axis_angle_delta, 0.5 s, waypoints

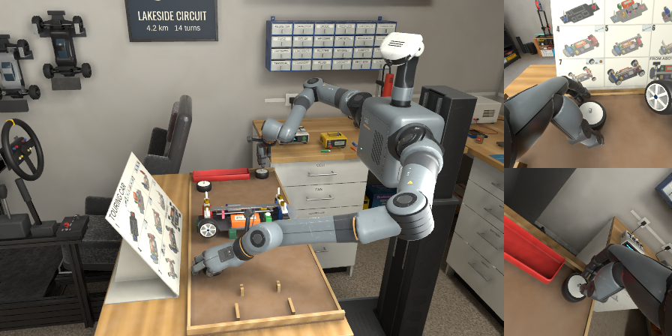R 464 -339 74, 0 0 -100, 4 -100 0, 11, tips 17 33 123, 25 61 124, 6 60 124, -13 41 66. L 688 282 31, 17 -55 -82, -96 -29 0, 77, tips 17 0 123, 28 -94 125, 6 -94 125, -13 -40 66. Base. Camera 670 1166 737, -10 -91 -41, -99 10 1

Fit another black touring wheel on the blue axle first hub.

right position: 0.0 0.0 0.0; gripper: 1.1; thumb: 0.0 -0.1 0.0; index: 0.0 0.0 0.0; middle: 0.0 0.0 0.0; ring: 0.0 0.0 -0.1
left position: 0.0 0.0 0.0; gripper: 4.4; thumb: 0.0 -1.3 0.0; index: -0.1 1.0 0.0; middle: 0.0 1.1 0.0; ring: 0.0 0.0 -0.1
base: 0.0 0.0 0.0
